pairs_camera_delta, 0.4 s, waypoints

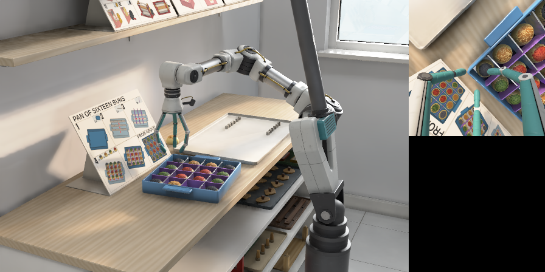R -117 46 2145, 0 95 32, -8 32 -94, 56, tips 0 -34 200, 30 17 199, -30 18 200. Base. Camera 821, 0 -95 -33

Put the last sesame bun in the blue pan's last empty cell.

position x=+28 y=-54 z=+156 rotation rx=+0.2 ry=+0.1 rz=-0.3 grip=+1 thumb thumb_x=+0 thumb_y=+0 thumb_z=+0 index index_x=+0 index_y=+1 index_z=+1 middle middle_x=+0 middle_y=+0 middle_z=+0 | base forward=+0 left=+0 turn_left=+0.0
